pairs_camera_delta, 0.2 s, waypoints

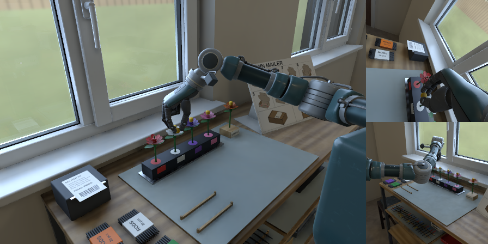R -17 16 810, 3 91 42, -99 7 -8, 7, tips 15 35 125, 24 57 126, 7 58 126, -10 41 61, -21 40 55. Base. Camera 1329, -3 -91 -42

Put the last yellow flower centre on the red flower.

position x=-45 y=-4 z=-9 rotation rx=+0.2 ry=-1.1 rz=+0.0 grip=-7 thumb thumb_x=+0 thumb_y=+7 thumb_z=-2 index index_x=+0 index_y=-2 index_z=-1 middle middle_x=+0 middle_y=-4 middle_z=-1 ring ring_x=+0 ring_y=+0 ring_z=+0 little little_x=+0 little_y=+0 little_z=+0 | base forward=+0 left=+0 turn_left=+0.0
